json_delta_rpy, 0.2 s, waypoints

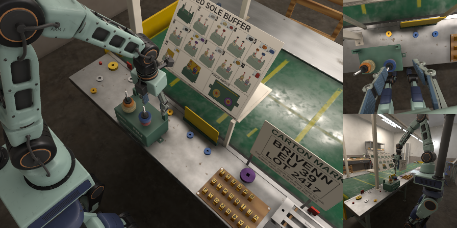R 417 -33 240, 10 2 -99, 17 -99 0, 70. Base. Camera 36 -508 1060, 40 41 -82, 72 -70 0

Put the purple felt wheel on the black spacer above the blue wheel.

{"arm": {"position": {"x": 17.6, "y": -50.7, "z": -6.0}, "rotation": {"roll": 0.0, "pitch": -0.7, "yaw": -1.5}}, "base": {"forward": -0.1, "left": 0.1, "turn_left": 0.0}}
